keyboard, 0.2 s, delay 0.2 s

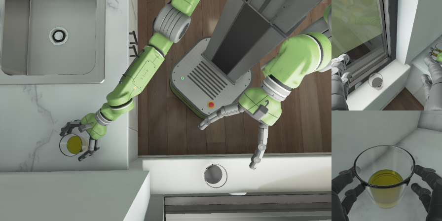R -324 970 -3, -71 42 -56, -62 0 78, 94, tips 19 -56 147, 18 54 147, -18 54 147, -18 -51 147. L 159 645 4, -50 52 -69, -77 10 63, 126, tips 18 74 147, 18 -74 147, -18 -74 147, -18 74 147. Camera 1016, 1 99 12, 100 -1 0

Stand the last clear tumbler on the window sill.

R> f1 x11 thumb 0 2 0 index 0 -2 0 middle 0 -2 0 ring 0 3 0
